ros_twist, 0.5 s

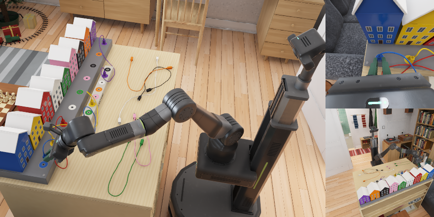R 764 403 961, 64 9 -77, 14 -99 0, 12. Base. Camera 299 1066 1962, 6 -71 -70, -99 -15 7

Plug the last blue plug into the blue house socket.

twist: {linear: {x: 0.018, y: 0.005, z: -0.018}, angular: {x: 0.00, y: 0.00, z: 0.00}}
gripper: {position: 0.000}
cmd_vel: {linear: {x: 0.000, y: 0.000}, angular: {z: 0.000}}
